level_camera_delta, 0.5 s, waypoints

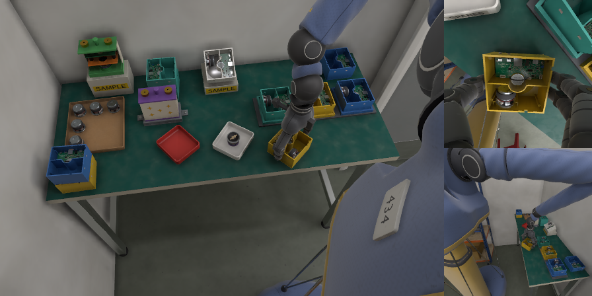R 202 936 593, 0 100 0, 66 0 75, 98, tips 0 -62 177, 15 59 178, -15 58 178. Base. Camera 980, -1 85 52, 100 1 0

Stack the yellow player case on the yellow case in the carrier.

R503484505500507500483t500517500i500486500m500486500 B500500500
